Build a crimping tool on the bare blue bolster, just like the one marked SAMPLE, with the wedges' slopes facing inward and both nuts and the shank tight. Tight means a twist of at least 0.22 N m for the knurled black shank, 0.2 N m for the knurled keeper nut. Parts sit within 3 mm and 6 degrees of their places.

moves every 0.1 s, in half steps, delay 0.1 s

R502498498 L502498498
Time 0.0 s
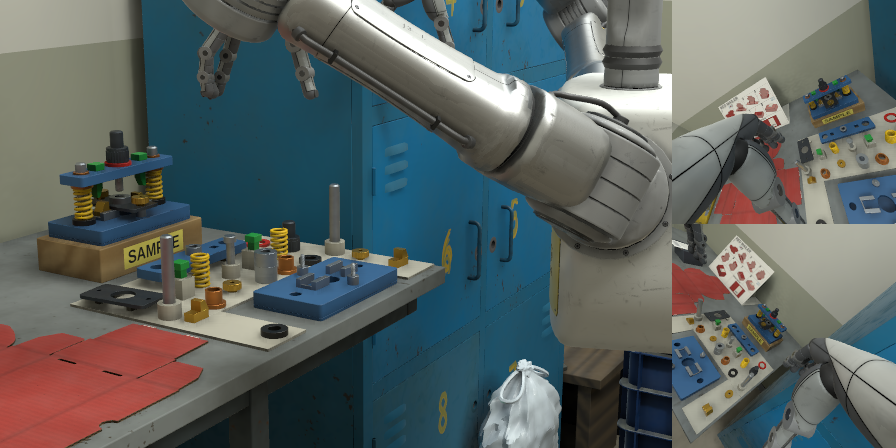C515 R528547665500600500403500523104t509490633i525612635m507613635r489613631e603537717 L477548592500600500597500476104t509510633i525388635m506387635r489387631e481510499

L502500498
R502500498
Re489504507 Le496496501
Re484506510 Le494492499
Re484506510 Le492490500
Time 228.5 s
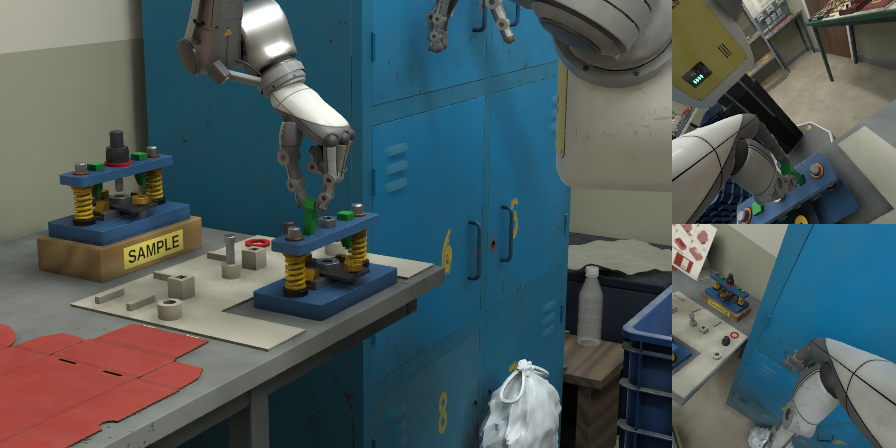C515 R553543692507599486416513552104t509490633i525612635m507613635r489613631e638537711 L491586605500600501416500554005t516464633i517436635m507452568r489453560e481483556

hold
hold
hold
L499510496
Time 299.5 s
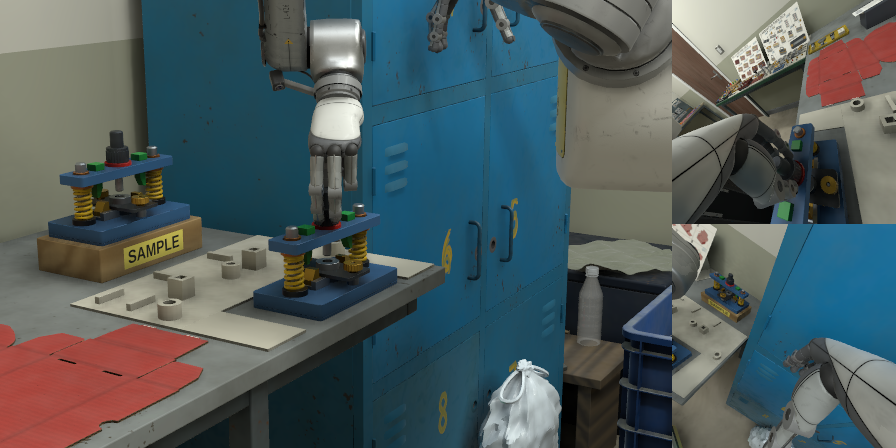C515 R553543692507599486416513552104t509490633i525612635m507613635r489613631e638537711 L496592614500600499501501600028t515472634i527427636m505429636r489453560e490491574

L502498498500502500500t500502500i500497500m500498500
Lt499506499i500495499m501493499r500501503
Lt499507500i499494499m502490499r500503506
Lt499504500m501493499r500503507
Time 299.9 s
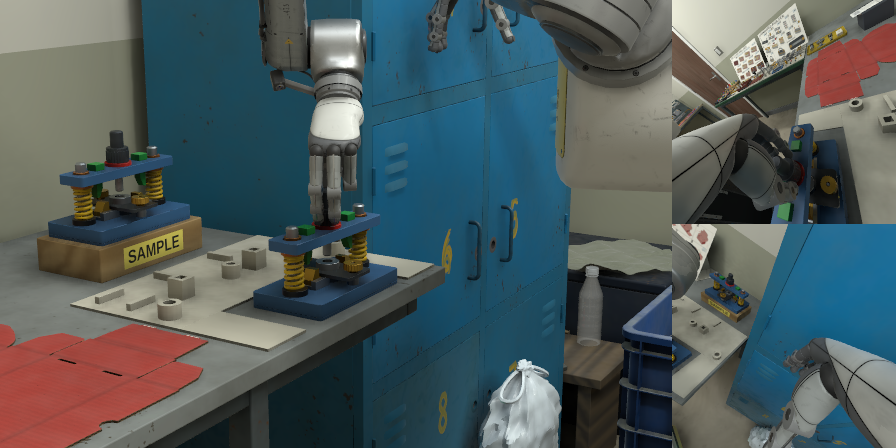C515 R553543692507599486416513552104t509490633i525612635m507613635r489613631e638537711 L496592614500600499503501600036t514476634i527423636m506424635r489454562e490491574

Lm501498500r500502507
hold
Lr500500503
Lm500501500
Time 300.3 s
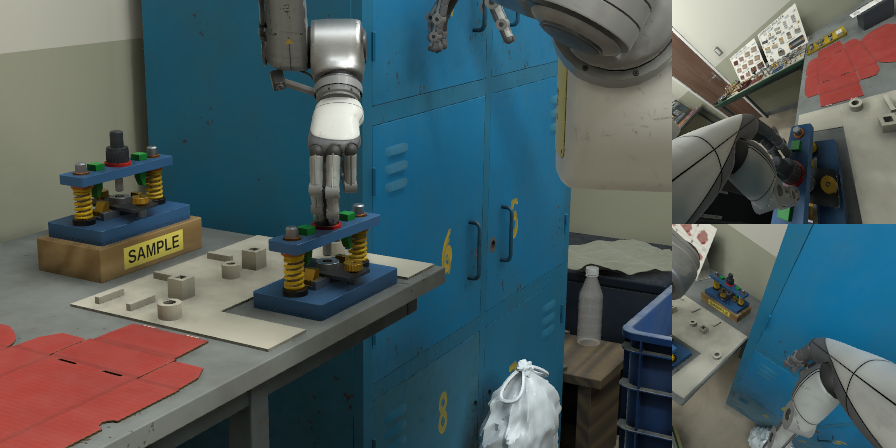C515 R553543692507599486416513552104t509490633i525612635m507613635r489613631e638537711 L496592614500600499503501600043t514479634i526420635m507419635r489457570e490491574

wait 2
Lt500497500i500503500m500503500
Lt501496500i500504500m500505500
Lt501496500i500504500
Lt501496500i500504500m500505500
Li500504500m500505500
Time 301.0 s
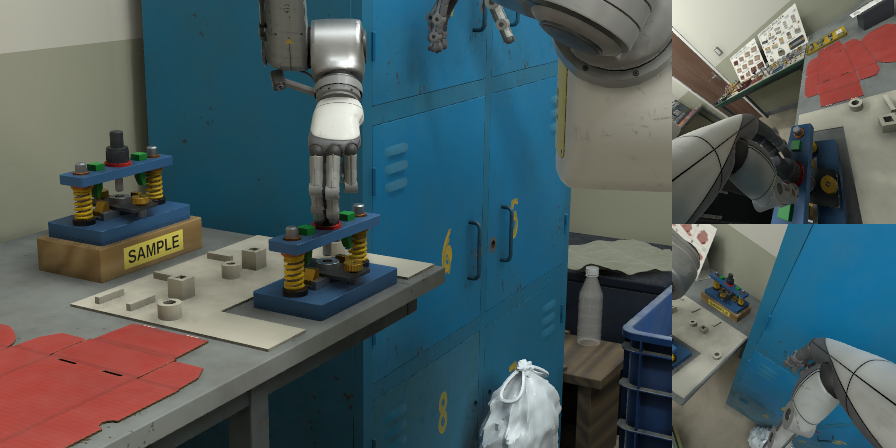C515 R553543692507599486416513552104t509490633i525612635m507613635r489613631e638537711 L496592614500600499503501600035t514475634i526424635m507425635r489457571e490491574

Lt501497500i500504500m500505500
Lt501497500i500504500m500499500
Lt500499500i499500500m500501500
Lt501488497i499505498m500507497r500500499
Lt502479494i498510497m499512496r500500497
L503500497502494500500t502479493i499511497m499512495
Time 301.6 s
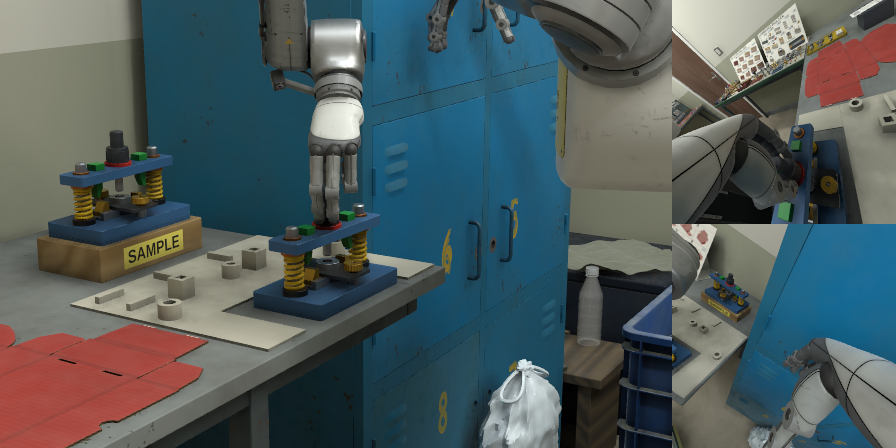C515 R553543692507599486416513552104t509490633i525612635m507613635r489613631e638537711 L496592614500600499503501600027t515471634i525428635m507428635r489456570e490491574

L503498497502482500500t501479494i499511497m499512496r500500497
L504498499500480500500t501480494r500500497
Lt501478493i498512497r500500497
Lt502475491i497513496m500513495r500499497
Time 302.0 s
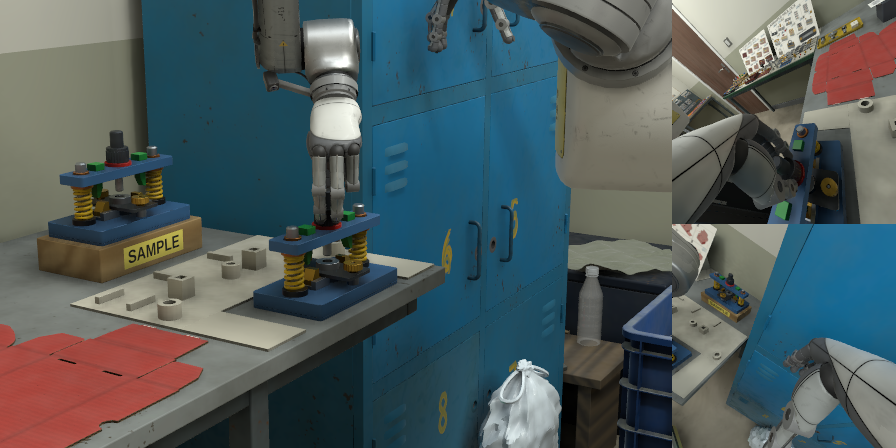C515 R553543692507599486416513552104t509490633i525612635m507613635r489613631e638537711 L496592614501600499492501600025t515470633i527429635m506430635r489456566e489492573

Lt502472490i497515496m500514494r500499497
Lt502471489m500515494r500499497
Lt502471490i497516495r500499497
Lt502471490
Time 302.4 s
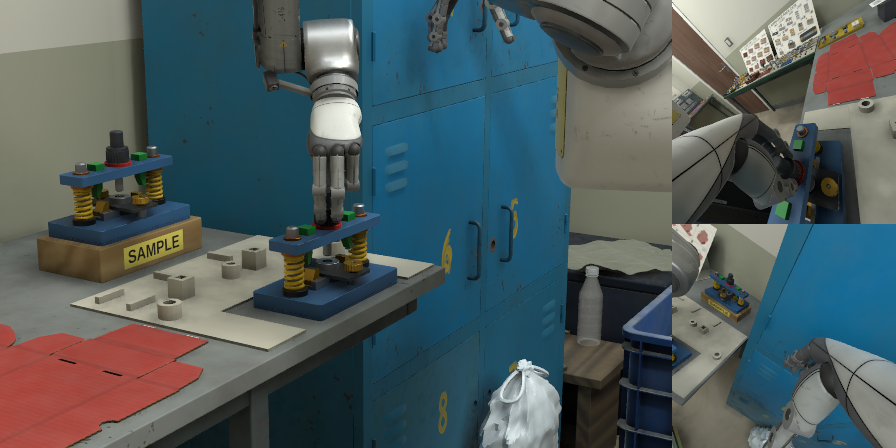C515 R553543692507599486416513552104t509490633i525612635m507613635r489613631e638537711 L496592614500600499493501600025t515470633i527428635m506430635r489455562e489492573

Lt502471490r500499499
Lt502471489r500499499
Lt502471489
Lt502471489
L502498498500496500500t502471489
L502498498500492502500t502471489
L502498498500490502500t502471489
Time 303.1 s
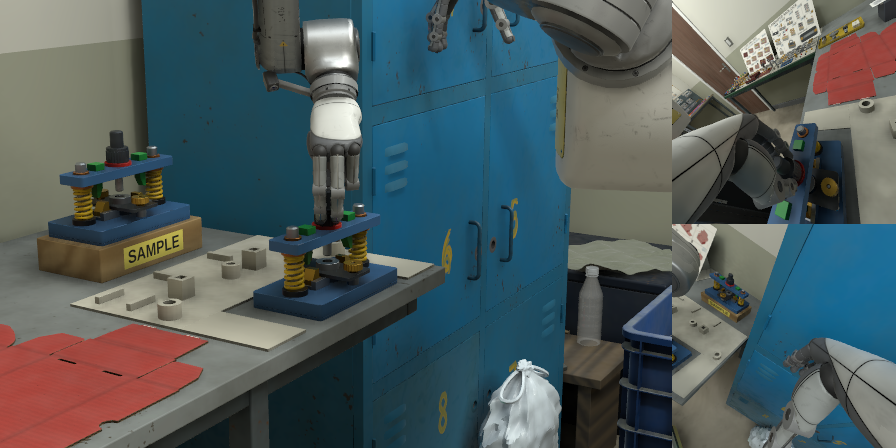C515 R553543692507599486416513552104t509490633i525612635m507613635r489613631e638537711 L496592614500600499491501600024t515470633i527429635m506429635r489454560e489493573

Lt502471489
Lt502471489
Lt502471489
Lt502471489
Lt502471489
Lt502471489
Lt501471489
Lt501471489
Lt501471489
Lt501471489
L502498500502496500500t501471489
L502498500502492500500t501471489
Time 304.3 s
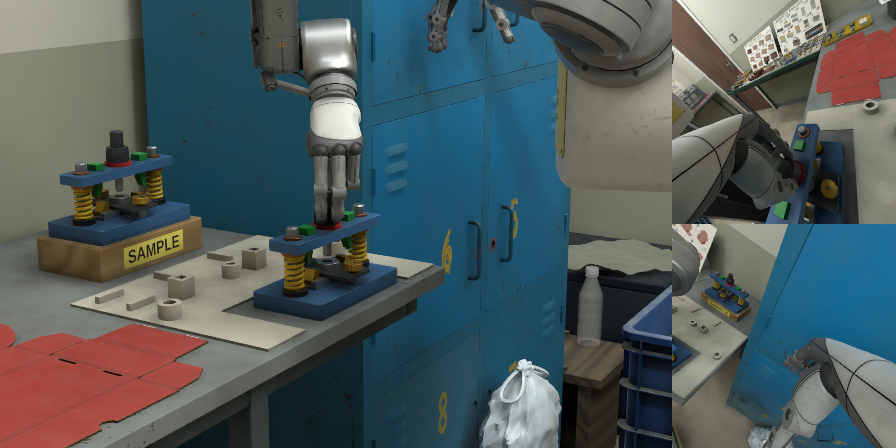C515 R553543692507599486416513552104t509490633i525612635m507613635r489613631e638537711 L496592614500600499488501599024t515470633i527429635m507429635r489454560e489493573

L502498500500492500500t501471490
Lt501471489
Lt501471489
Lt501471489
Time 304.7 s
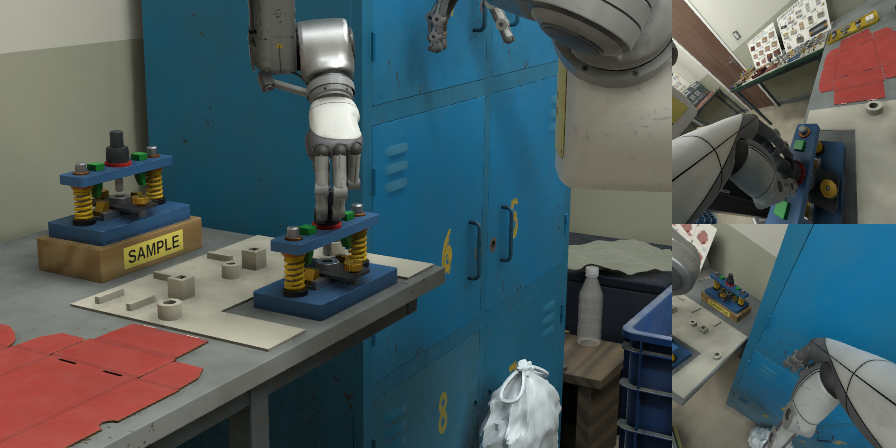C515 R553543692507599486416513552104t509490633i525612635m507613635r489613631e638537711 L496592615500600499485501599024t515470634i527429635m507429635r489454560e488493573

Lt501471489
Lt501471489
Lt501471489
Lt501471489
Lt501471489
Lt501471489m500514494
Lt501471489
Lt500485496i498508498m500508498
Lt500499500i499500500m499500500
Lt500501500i500499500m499500500
Lm500500499
Lt500500499i500499500m500500499
Lt500501500m500499500
Lt499505500i500496500m500495500r500500501
Lt499507500i499492500m500492500r500502505
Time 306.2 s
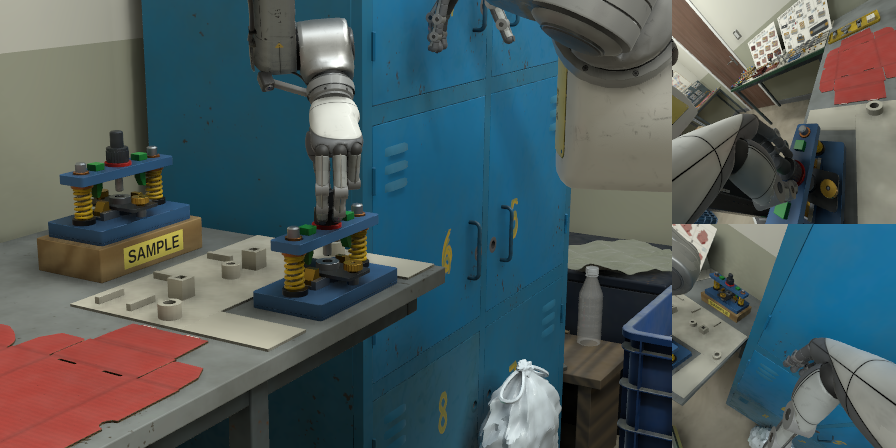C515 R553543692507599486416513552104t509490633i525612635m507613635r489613631e638537711 L496592615500600499484500599030t515473634i527426635m507427635r489454560e488493573

Lt499505500m500494500r500501506
Li499498500r500501506
L501488496r500501506
L502468498e505478497
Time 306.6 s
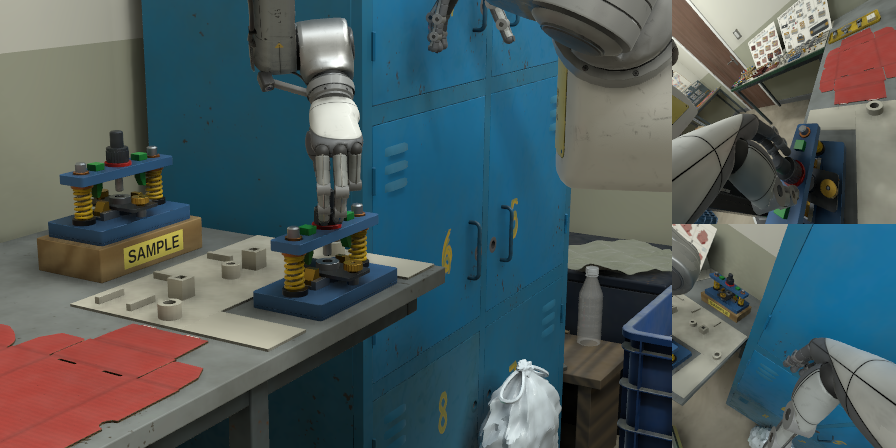C515 R553543692507599486416513552104t509490633i525612635m507613635r489613631e638537711 L496592615500600499484501599043t514478634i526419635m507420635r489455567e488493573

L502444498r500501503e509462494
L502426498e510452488
L500418490500494500500e503452479
L495418477500484500500e497452466
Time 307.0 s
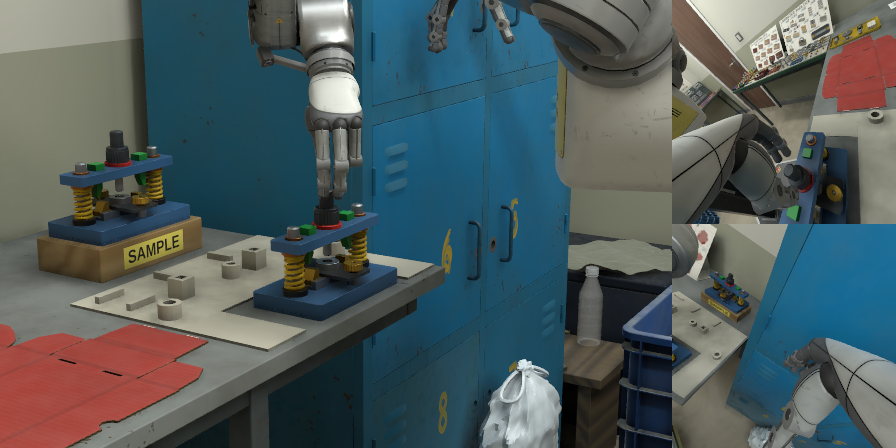C515 R553543692507599486416513552104t509490633i525612635m507613635r489613631e638537711 L497579614500600500484500599042t514479634i526420635m507420635r489457571e490482569

L484430454500468498500t499504500i500496500m500496500e482458445
L471450426500448498500t499507500i500493500m500493500
L463468406500434500500t498510500i500490500m500490500
L461478396500426498500t498511500i500489500m500489500
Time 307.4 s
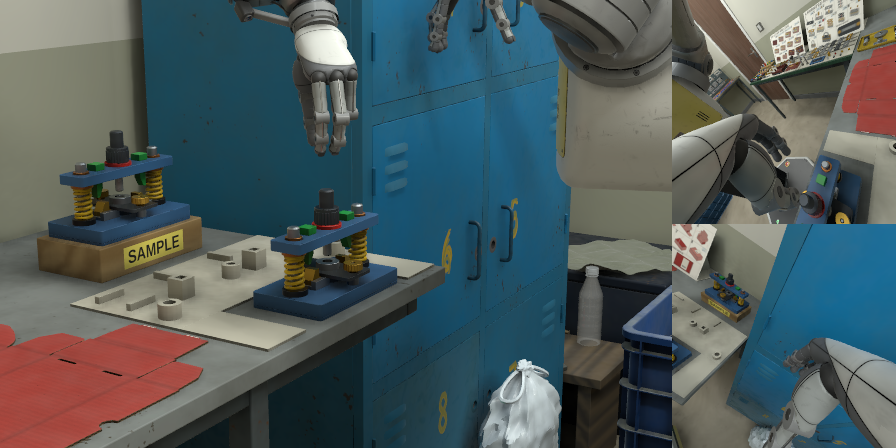C515 R553543692507599486416513552104t509490633i525612635m507613635r489613631e638537711 L492566603500600500456500590053t513483634i526415635m507415635r489457571e483474551

L460478394500424498500t498511500i500489500m500489500e464484373
L460480394500424498500t499508500i500492500m500492500e477482370
L463480400500428498500
L467480407500434498500
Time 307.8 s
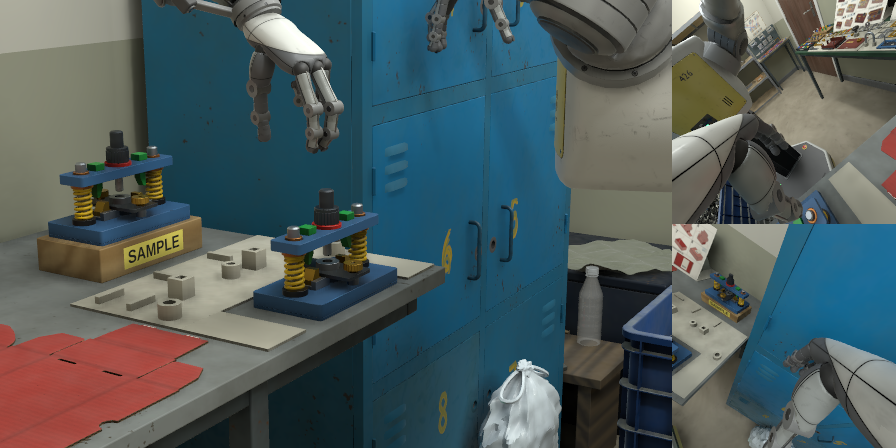C515 R553543692507599486416513552104t509490633i525612635m507613635r489613631e638538711 L483561581500600501415500552077t511496634i526402636m507402635r489457571e477469522

L473484424498446498500
L480490447498464500500
L490494472500480500500
hold
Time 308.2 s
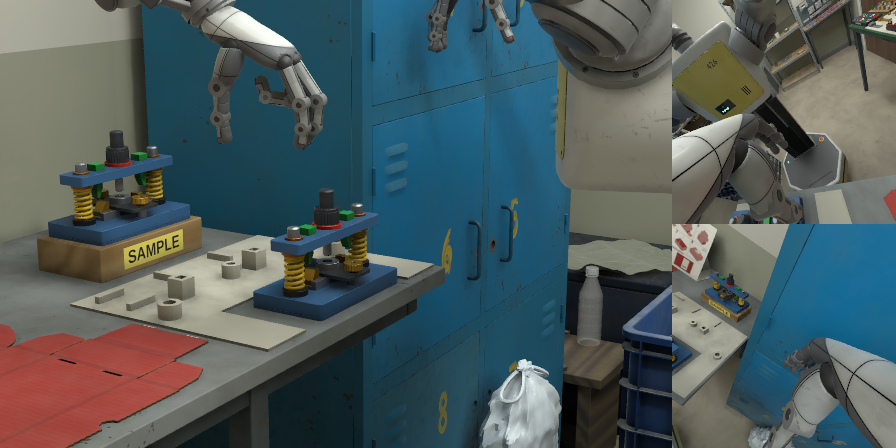C515 R553543692507599486416513552104t509490633i525612635m507613635r489613631e638538711 L478559568500600500402500522079t511497634i526402636m507401635r489457571e478468507

hold
L502500498
hold
hold
